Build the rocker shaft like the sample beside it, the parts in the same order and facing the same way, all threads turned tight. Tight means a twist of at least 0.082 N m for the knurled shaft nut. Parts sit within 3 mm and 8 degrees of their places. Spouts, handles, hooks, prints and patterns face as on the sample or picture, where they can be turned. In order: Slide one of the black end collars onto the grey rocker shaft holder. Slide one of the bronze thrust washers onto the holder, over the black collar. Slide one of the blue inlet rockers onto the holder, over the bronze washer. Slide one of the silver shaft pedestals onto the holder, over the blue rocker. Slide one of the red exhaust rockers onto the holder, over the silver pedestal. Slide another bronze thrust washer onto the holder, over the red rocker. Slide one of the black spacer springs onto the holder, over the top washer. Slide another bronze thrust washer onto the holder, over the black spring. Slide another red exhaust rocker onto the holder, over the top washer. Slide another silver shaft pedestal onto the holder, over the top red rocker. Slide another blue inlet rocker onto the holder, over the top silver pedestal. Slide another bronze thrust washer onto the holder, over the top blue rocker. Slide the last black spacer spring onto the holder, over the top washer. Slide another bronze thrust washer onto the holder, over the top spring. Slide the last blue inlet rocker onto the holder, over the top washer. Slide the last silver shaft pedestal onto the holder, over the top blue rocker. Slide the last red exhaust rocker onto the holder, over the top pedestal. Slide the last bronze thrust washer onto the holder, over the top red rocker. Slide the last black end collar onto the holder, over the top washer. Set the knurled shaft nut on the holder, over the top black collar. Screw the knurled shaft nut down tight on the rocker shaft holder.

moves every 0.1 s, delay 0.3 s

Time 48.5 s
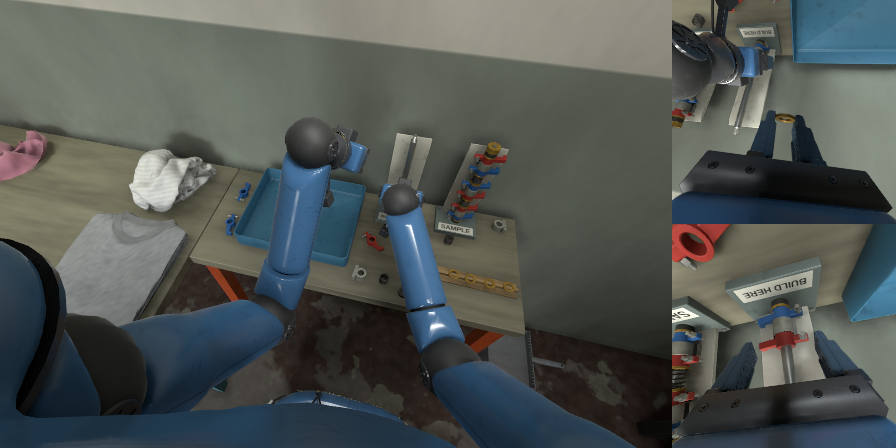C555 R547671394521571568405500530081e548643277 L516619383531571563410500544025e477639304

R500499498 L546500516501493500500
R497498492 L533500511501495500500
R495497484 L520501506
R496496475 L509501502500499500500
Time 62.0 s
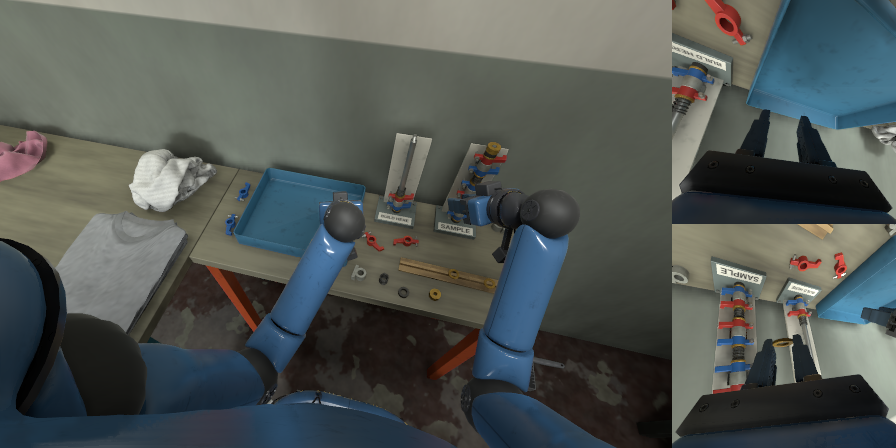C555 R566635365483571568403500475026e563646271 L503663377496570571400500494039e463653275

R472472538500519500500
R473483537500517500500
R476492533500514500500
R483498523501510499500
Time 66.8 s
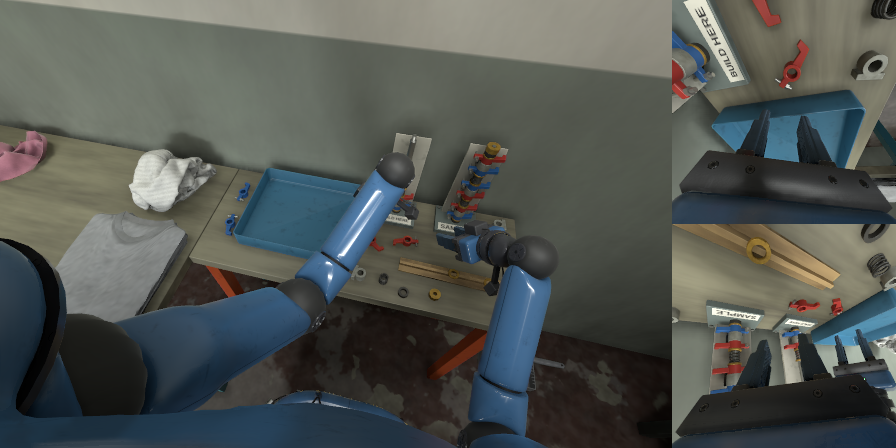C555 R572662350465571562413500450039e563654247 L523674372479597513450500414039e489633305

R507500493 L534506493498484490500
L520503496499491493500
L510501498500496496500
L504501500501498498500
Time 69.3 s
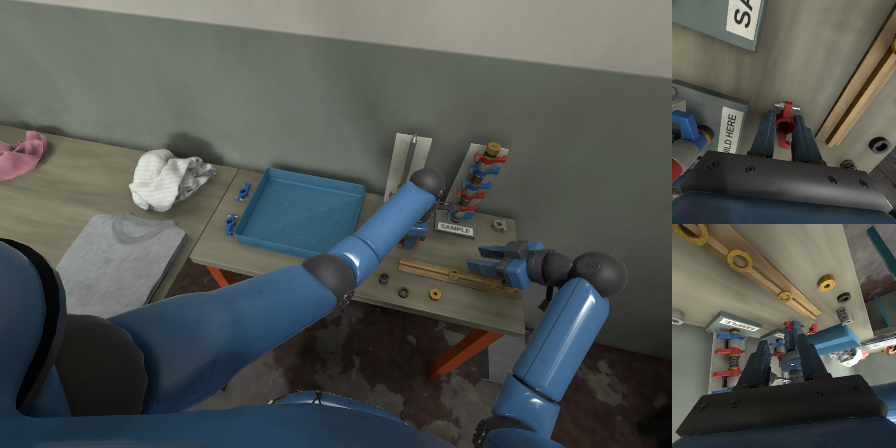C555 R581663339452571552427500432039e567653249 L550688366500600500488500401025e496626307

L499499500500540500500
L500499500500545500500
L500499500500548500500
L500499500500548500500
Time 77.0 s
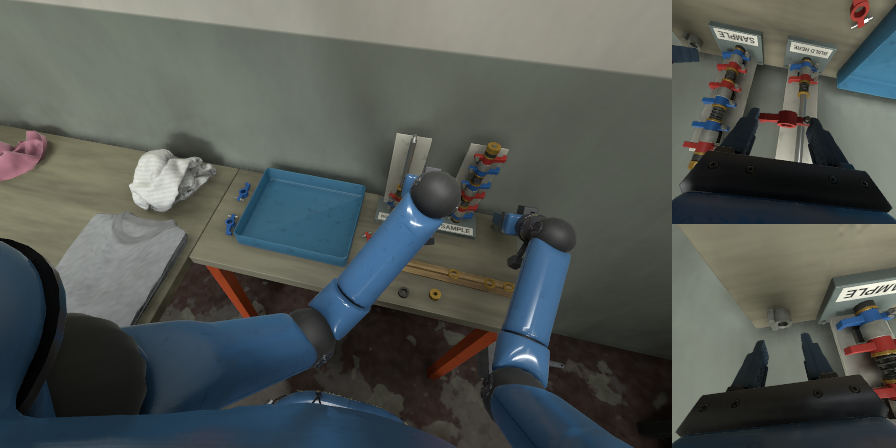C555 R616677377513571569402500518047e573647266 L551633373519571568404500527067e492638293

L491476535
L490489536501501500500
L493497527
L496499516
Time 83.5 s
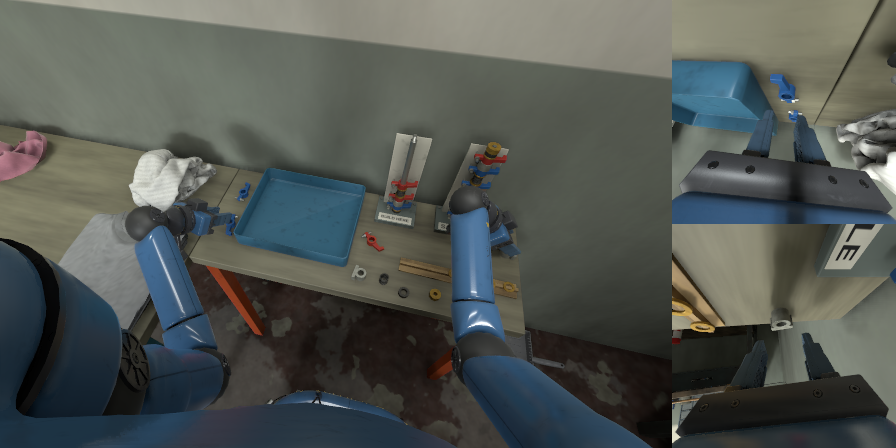C555 R614677357571570496505501600050e562641281 L424676381533571562412500547031e441653275

R500500500
hold
hold
R504505499 L502505503
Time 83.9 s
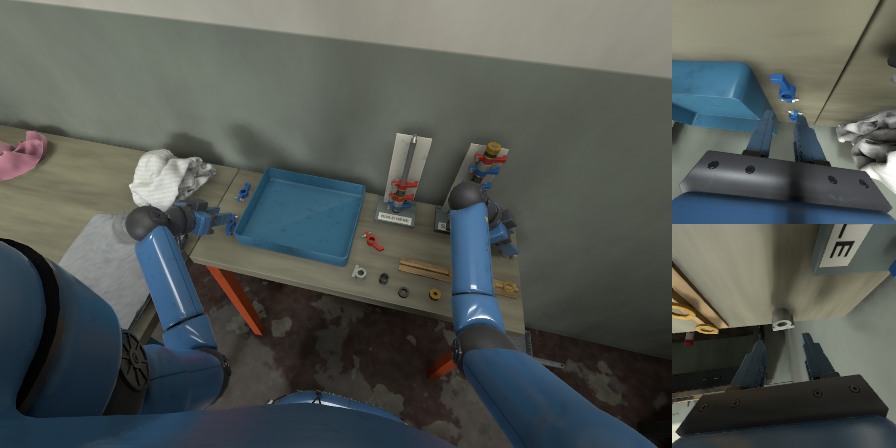C555 R614677357571571494507500600050e562641281 L424676381533571562412500547031e441653275

R508512499 L504512506
R509518500500501500500 L504518507
R507521500 L503521506
R504518500 L502518504
R501512500 L501512501
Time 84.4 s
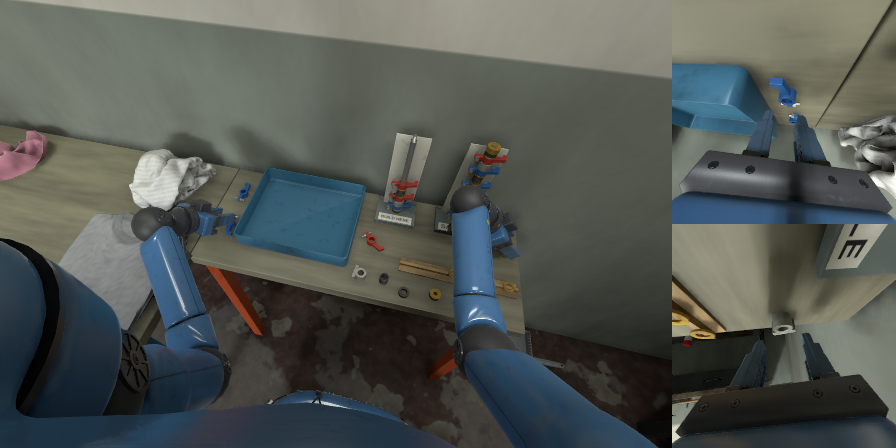C555 R617683357571571494508501600050e563640282 L426682383533571562412500547031e442653276

R500506500 L500506499
R500502500501500500480 L500503499500501500490
R500501500
hold
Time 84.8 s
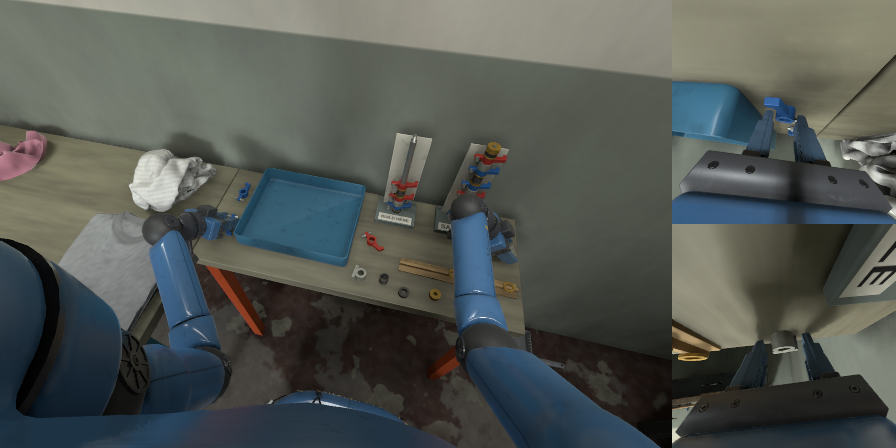C555 R617688357571570494508500600050e563640282 L426687384533571562412500547031e442653276

hold
hold
hold
R500498500 L500498500
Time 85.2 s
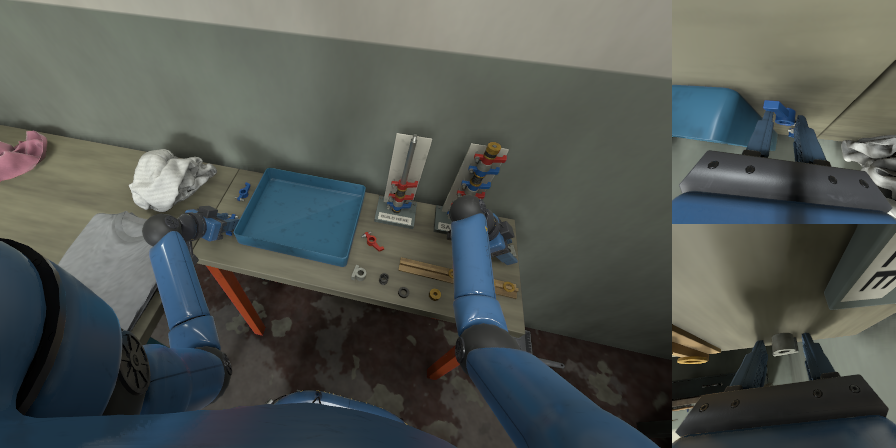C555 R617688357571571494508500600038e563640282 L426687384534571562412500548024e442653276

R500491500 L499494500500498500494
R499481500500499500492 L498489498500496500500
R493467500500496500500 L496491493500489500500
R485456501500493500500 L493496489500480500500
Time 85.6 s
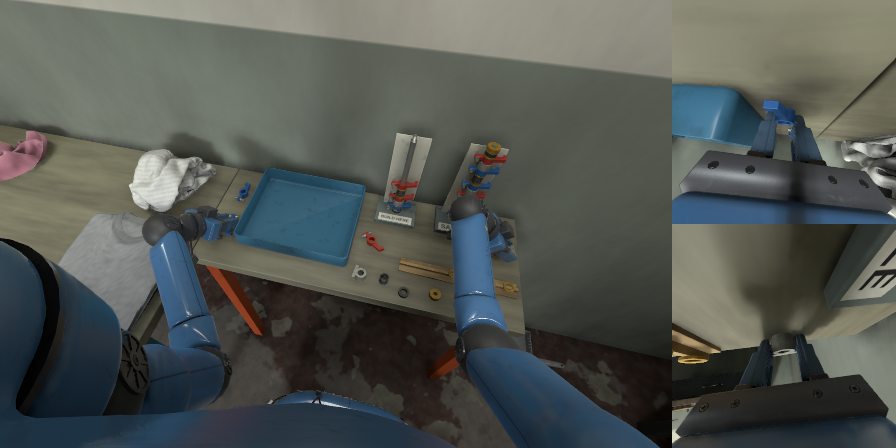C555 R617685357571571495508500600035e563640281 L426686384533571563411500546024e442653276

R473454503499487500500 L491499486500474500500
R463455506499481500500 L490499484500470500500
R458457506500478500500 L489499484501469501500
R457457507500478500500 L489499484501469501500
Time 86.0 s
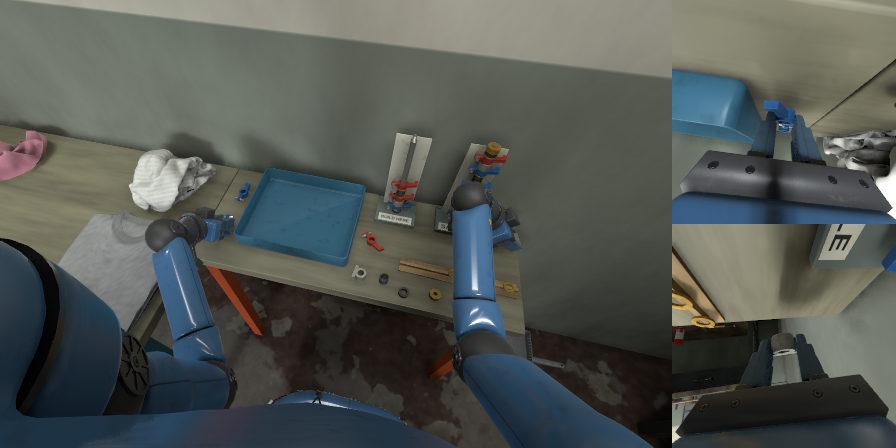C555 R610669358570571503496500600035e560643278 L423684380515571569402500521024e447655267

R457457507500478499500 L490500483500470500500
R457457507500478499500 L490500484500470499500
R457457506500478500500 L490500487500474500500
R457457507500478500500 L492501489500480500500
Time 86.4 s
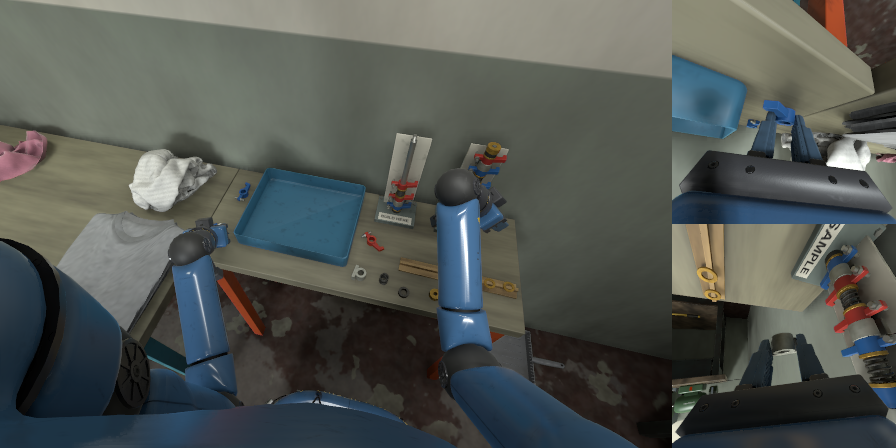C555 R589647362564571530458500591035e554645275 L418684371477571567405500468024e451655256

R457456508500478500500 L495505493500488500500
R457457508500478500500 L498510498500495500510
R457459512500478500500 L500507500500498500507
R459463519500477500500
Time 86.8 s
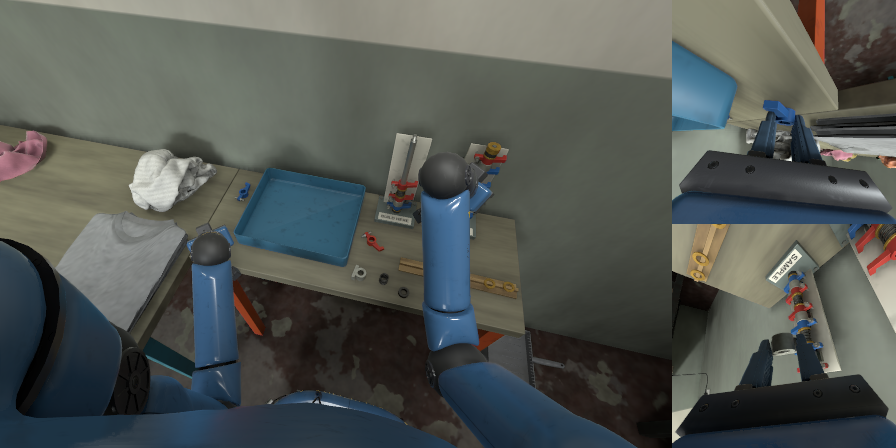C555 R572630364553571547433500574035e549643278 L415685368461571559416500446024e451655255

R465473533500478500500 L500500500
R471484545500479501500
R478493549500482501500
R485498545500486500500
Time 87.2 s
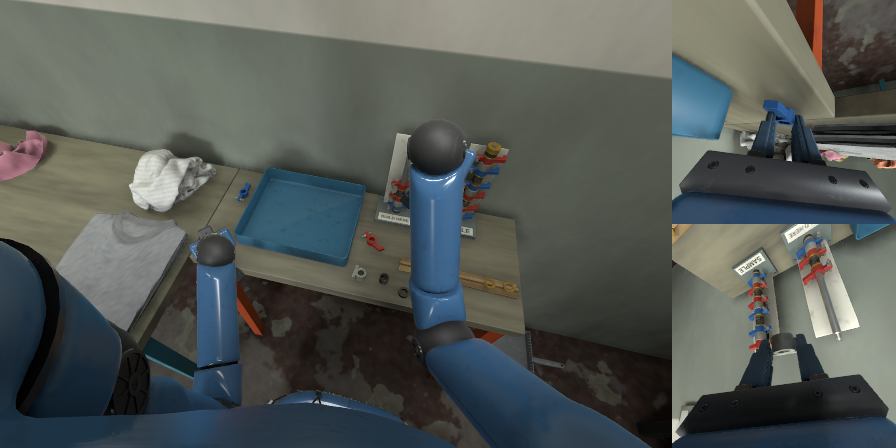C555 R552614376531571563410500544035e544635288 L415687368460570559417500444031e451655255

R491500532501490500500
R495500519501494501500 L500498499
R498500508 L500491499
L500483499500501500500
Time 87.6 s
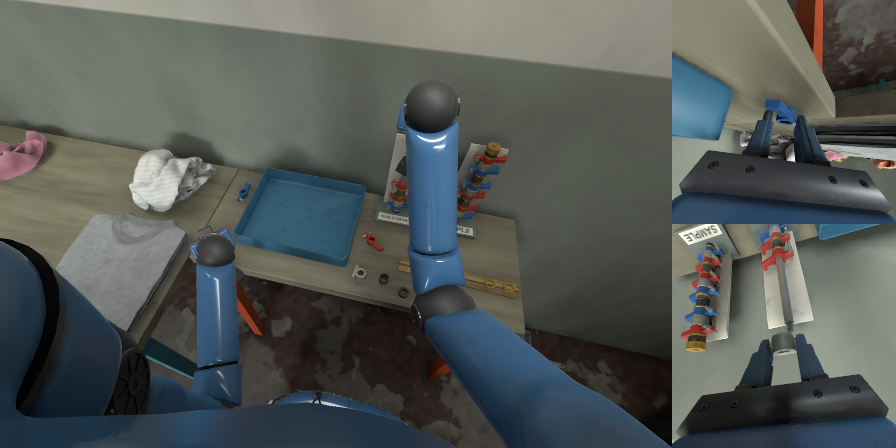C556 R546613393518571568403500525035e545628296 L415687367460571559417500444031e451655255

L500479500500504500500
R500501500 L500480499500509500540
L500488498500518500540
L500496497500526500540
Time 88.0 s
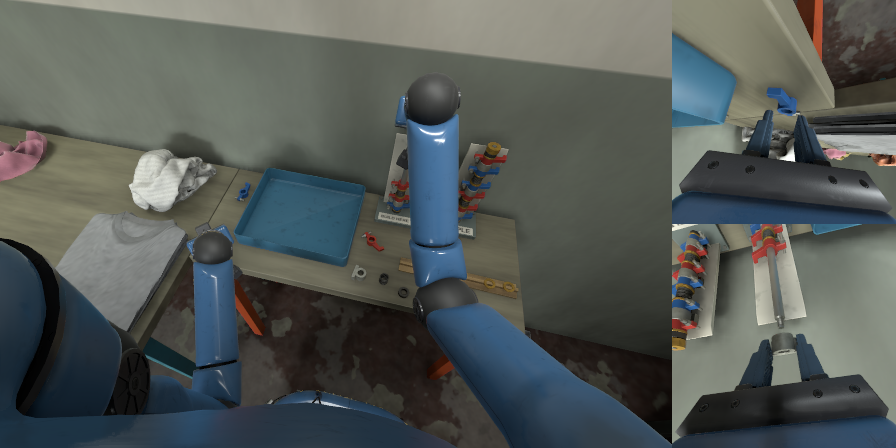C555 R546613394517571569403500525035e545627298 L415680368463571561414500448031e451655255

L500499497500530499540
L500499497500532500540
L501498498500534500500
L501498498500534500500
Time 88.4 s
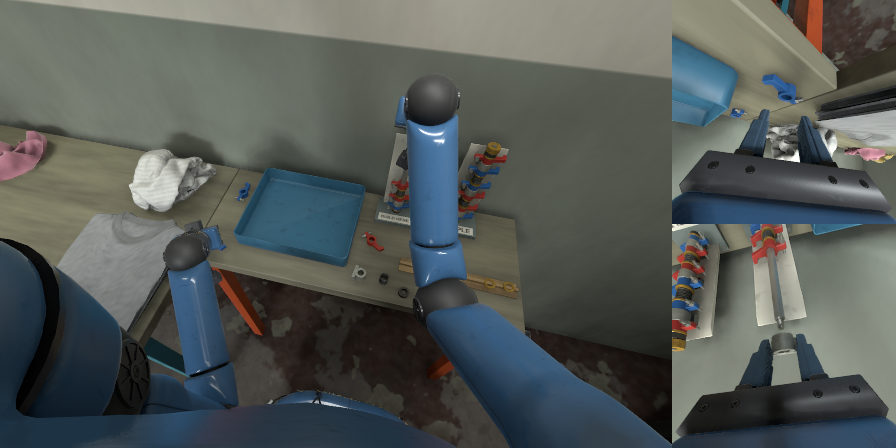C555 R546613394517571569403500525035e545627298 L415678366486571569402500480055e452655254

L501498497500534500500
R500499500 L501499496500533500500
L500498497500530500500
L500498498500525500500
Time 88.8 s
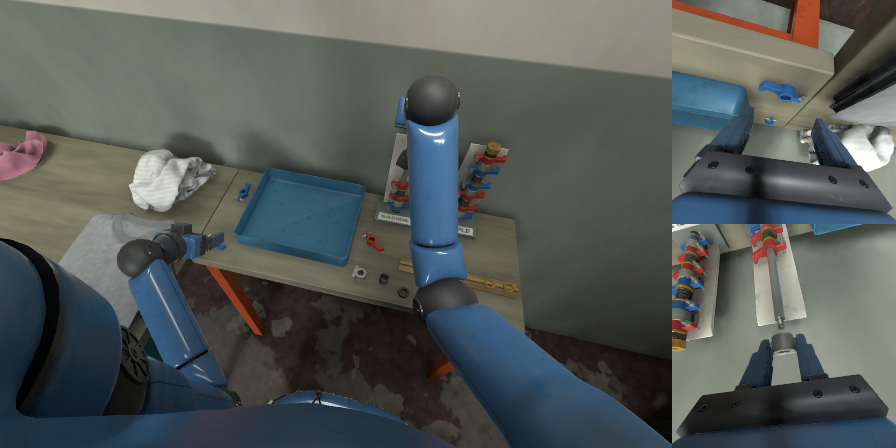C555 R546613394517571568403500525035e545627297 L415677365527571565407500537081e447655263

L501499498500518500500
L501500499500510500500
L500500499500504500500
L500499499500502500500
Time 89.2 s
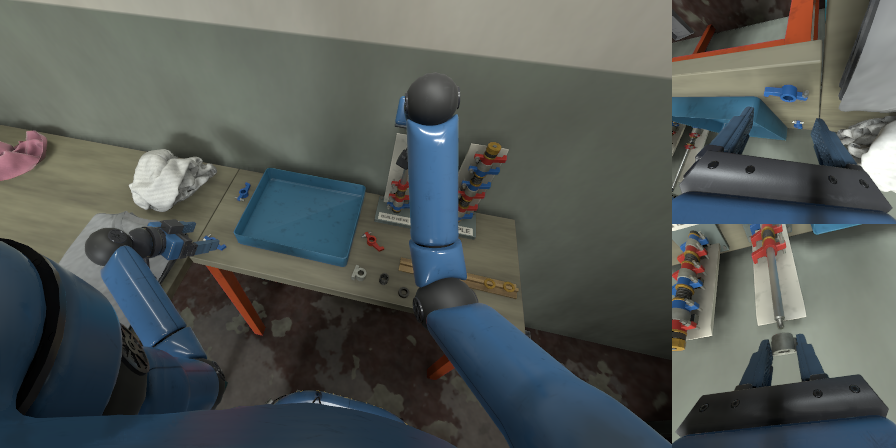C555 R546613394517571568403500525035e545627297 L416677364547571553425500566081e439653273

hold
hold
hold
R500505500 L503506503
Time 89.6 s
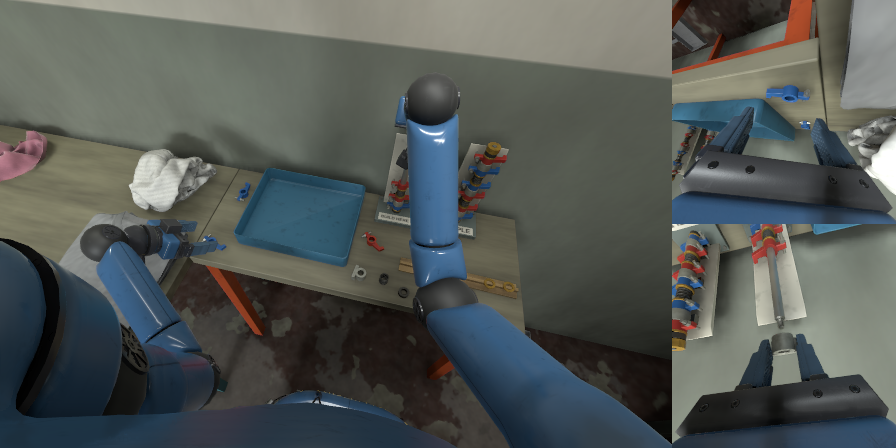C555 R546613394517571568403500525035e545627298 L415677364548570552427500568081e437653274

R500511500 L505512506
R500514500 L505518506
R500515500 L505521505
R500517500 L503518503
R500520500 L501512501500500501500
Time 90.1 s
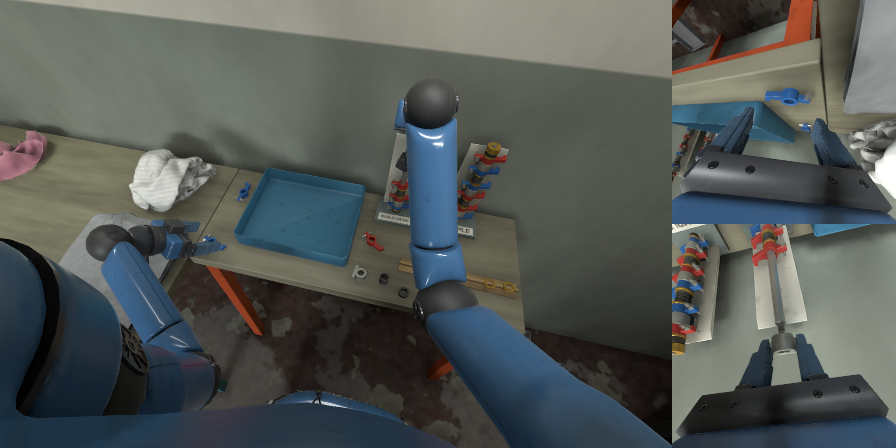C555 R546617395517571568403500525035e545629296 L417682366548571552427500568081e438653274

R500530499 L500506500
R500539499 L500503500500500500481
R500544500
R500545500
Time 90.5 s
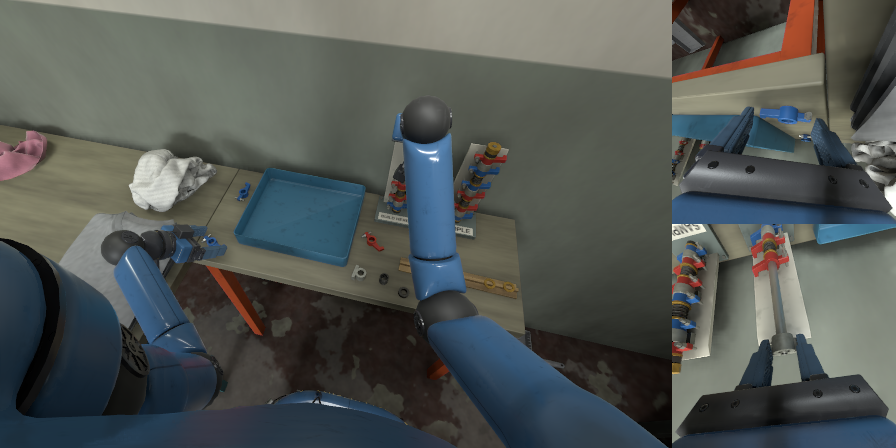C555 R546627395517571568403500525035e546633291 L418688367548571552427500568081e439653274

R500541499
R500535499
R500524499
R500514500500500500515 L500499499500500500492
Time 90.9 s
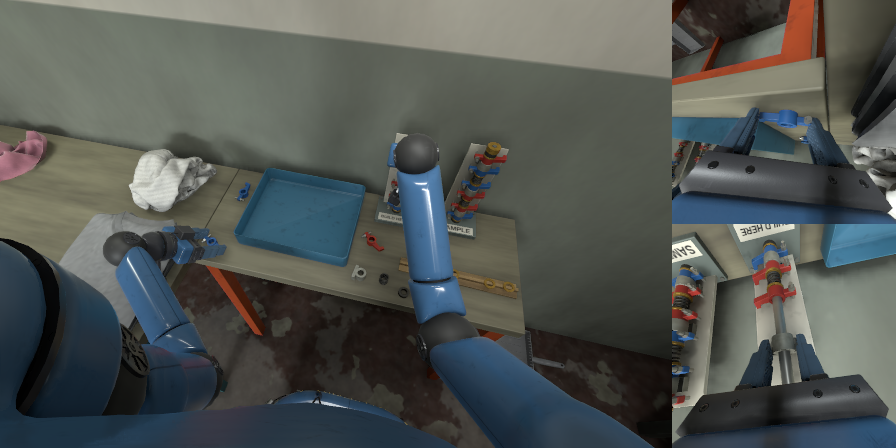C555 R546645395517571568403500525035e547639283 L418688367548571552427500568067e439653274

R500506500
hold
R500499499
hold
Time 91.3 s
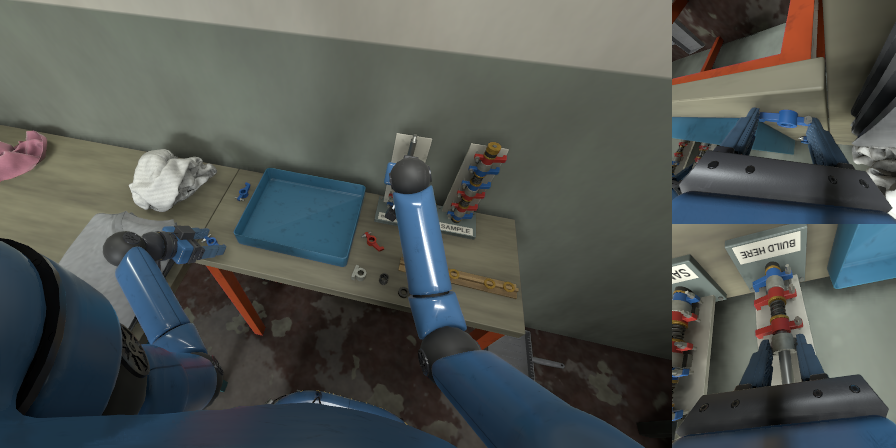C555 R546654395517571568403500525035e548641281 L418688367548571552427500568067e439653273

hold
L500498500
L500491500
L501481500
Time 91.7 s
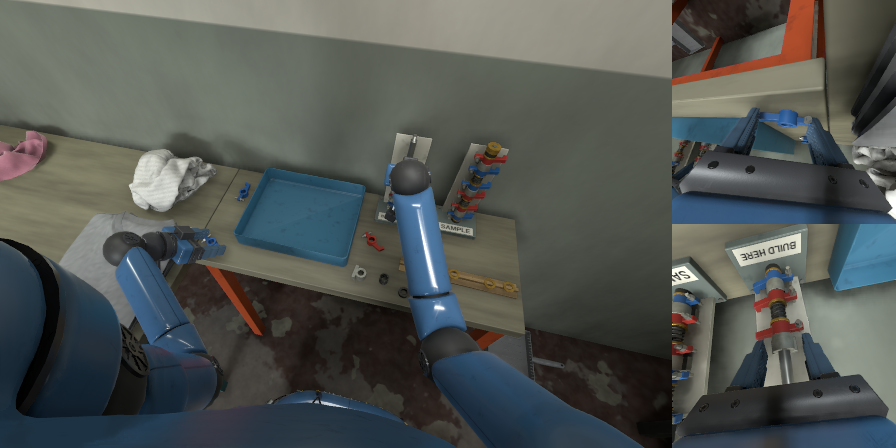C555 R546654395517571568403500525050e548641281 L418688367548571552427500568067e439653274

L508469502
L518461504500499500500
L533462507500497500500
R500500499 L547466509500496500500
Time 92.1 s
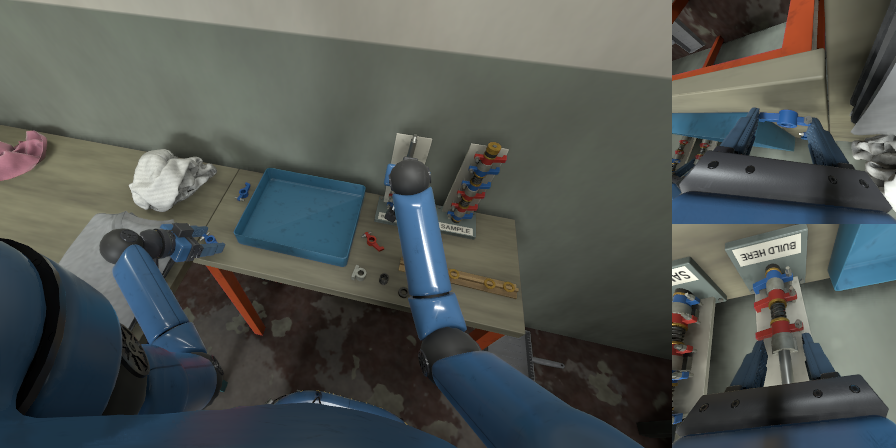C555 R546654395517571568403500525050e548641280 L419682367548571552427500568067e439653274

R499499493 L554468511500495499500
R497497484500499500500 L555469511500495499500
R497496474500498500500 L554469511501495500500
R501498465500496500489 L553468511501495500500
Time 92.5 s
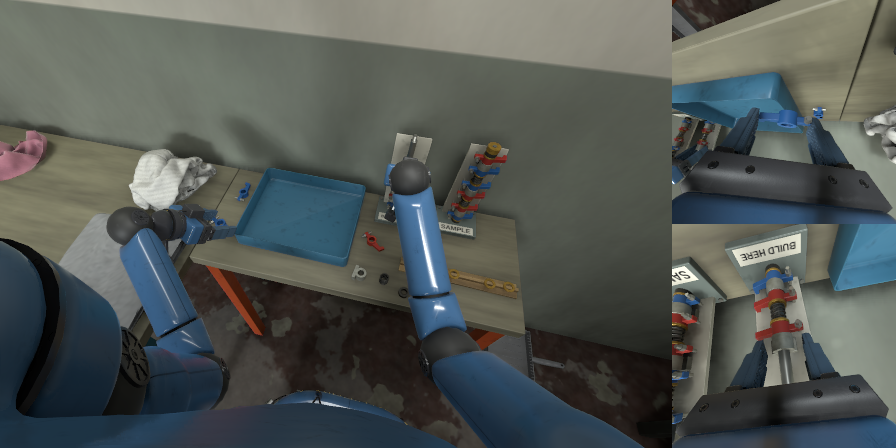C555 R546654394517571568403500525050e548642280 L435666370545571554423500564067e444654273

R515505463500490500500 L554468511500496499500
R530511465500484500500 L554468511500496499500
R538515465500480500500 L554469511500495500500
R541516464500478500500 L554469511500495500500
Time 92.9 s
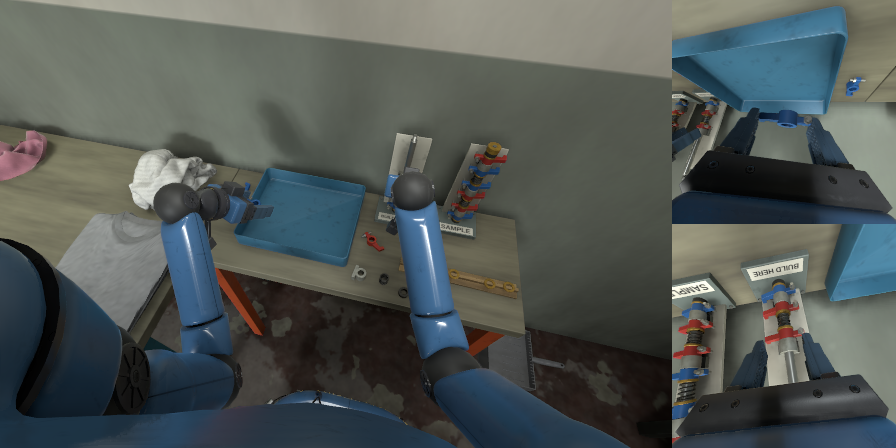C555 R547654379511571570401500516043e551648268 L463650376540571558418500557067e449653277

R541516463500478500500 L554468511501495499500
R541516462500477500500 L554469511501495499500
R541517463500477500500 L553469512500496500500
R541517463500478500500 L553469512500496500500
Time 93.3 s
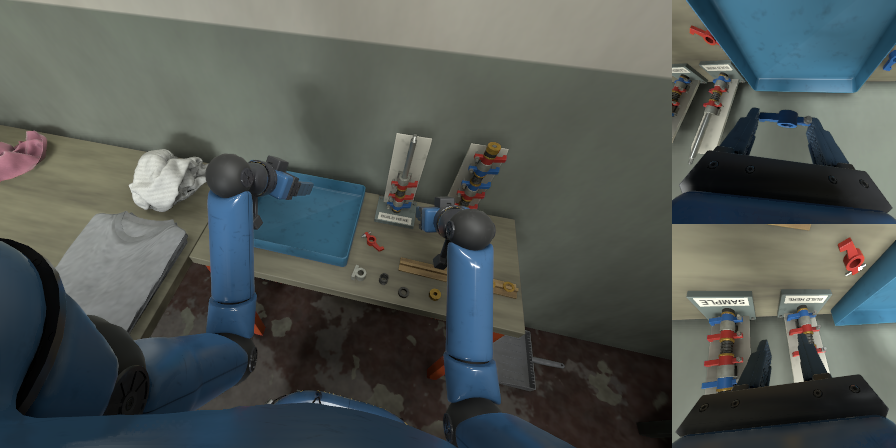C555 R562660365491571570401500488039e559653251 L484638380536571560414500551067e456650288

R541517463500478499500 L554469511500495500500
R540516464500478499500 L555470511500495500500
R536514468499480500500 L556473512500494500500
R530512473499483500500 L556478512500494499500
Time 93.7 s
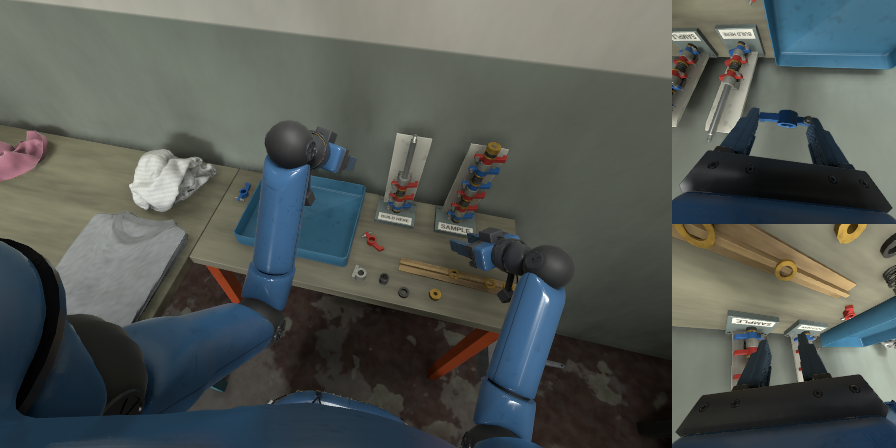C555 R583669346466570562413500451039e564654245 L511623386530571563410500543067e471642302

R521509481499488500500 L553486511501494499500
R512505489499493499500 L547493510501494500500
R505502495500497499500 L533497507501496500500
R501500498500499500500 L519499505500498500500
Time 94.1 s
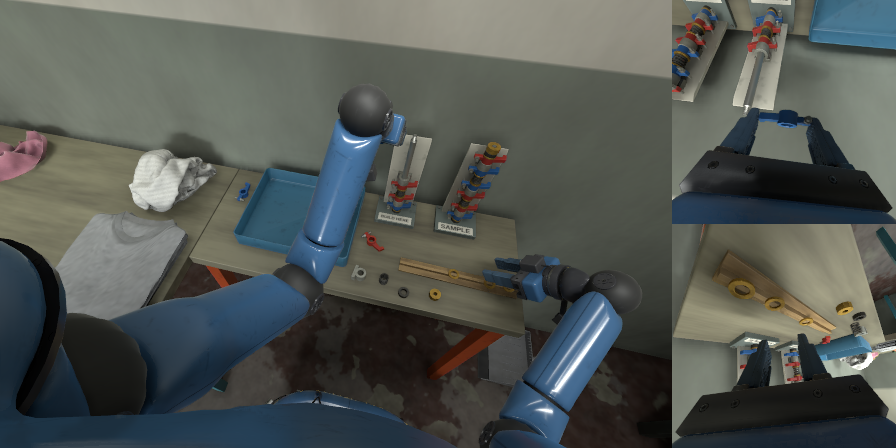C555 R596674335451570552427500432039e571653248 L533614391525571566407500536067e489630309

L507501503500499500500
hold
hold
hold
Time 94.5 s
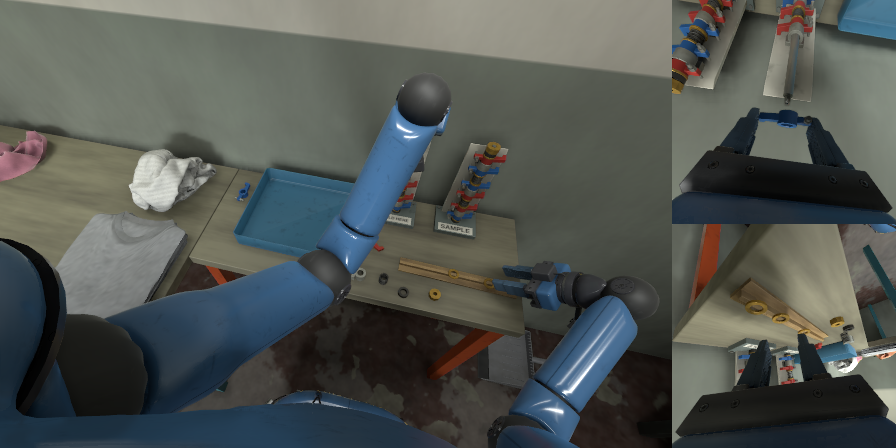C555 R598674333449570550430500429039e572652249 L547613394521571567405499530067e495625310

R497506503 L499505500
R494512506 L499511500
R493518506 L500515500
R494521505 L500517500500500499500
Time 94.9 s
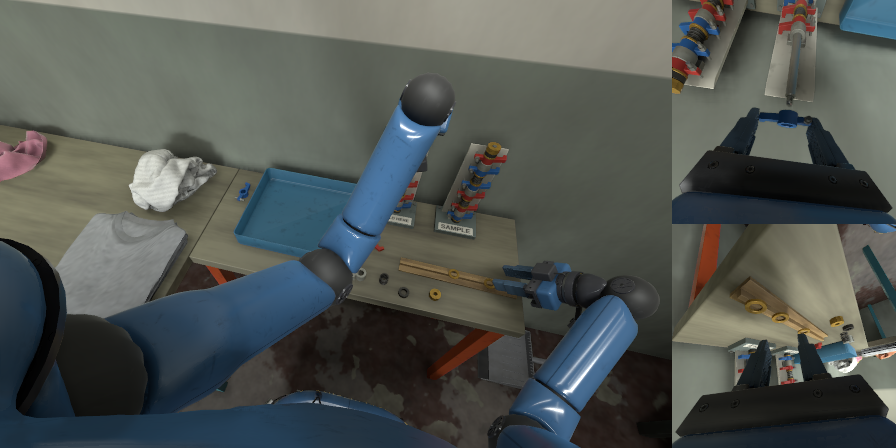C555 R597676333449571550430500429039e572652249 L546614394521571567405499530067e495625309

R497518502 L500521499
R499512500 L500526499
R500507500 L499537499
R500502500500500499478 L499544499
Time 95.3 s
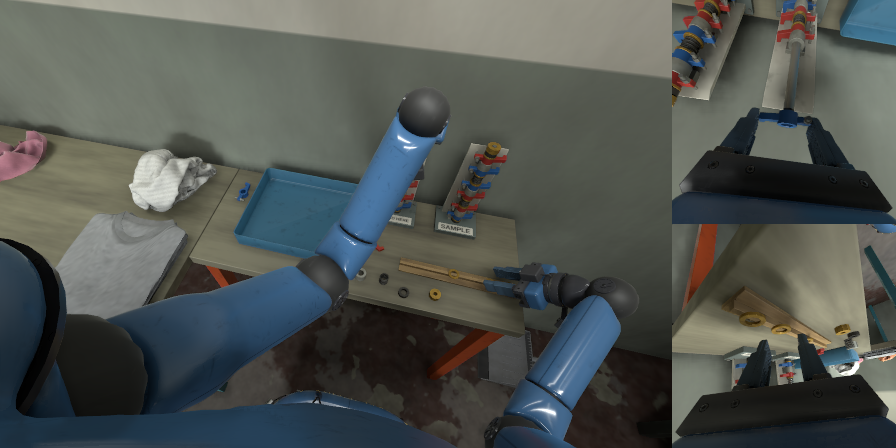C555 R595684335449570549430500429039e571653248 L546622394522570568405500530067e492629306

R500500500 L499545499
L499540499
L499529498
L499517498500500501514
